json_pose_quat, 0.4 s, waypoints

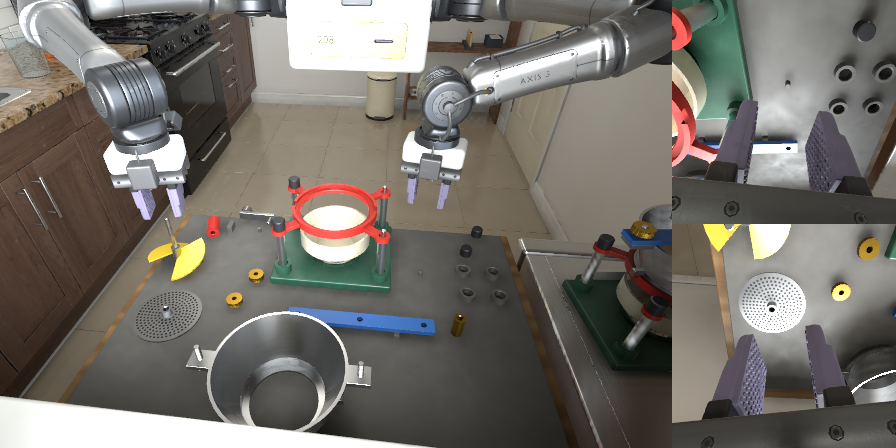R 530 -257 198, 0 0 -100, -26 97 0, 34. L 401 153 163, 1 0 -100, 22 98 0, 40. Base. Camera 1001 64 549, -79 -9 -61, -12 99 0
{"right": {"position": [0.530, -0.257, 0.198], "rotation": [0.001, -0.131, 0.991, 0.000], "gripper": 0.034}, "left": {"position": [0.401, 0.153, 0.163], "rotation": [0.003, 0.109, 0.994, 0.000], "gripper": 0.040}, "base": [0.000, 0.000, 0.000]}

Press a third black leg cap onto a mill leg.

{"right": {"position": [0.530, -0.257, 0.199]}, "left": {"position": [0.376, 0.234, 0.115], "rotation": [0.000, 0.043, 0.999, -0.002]}}
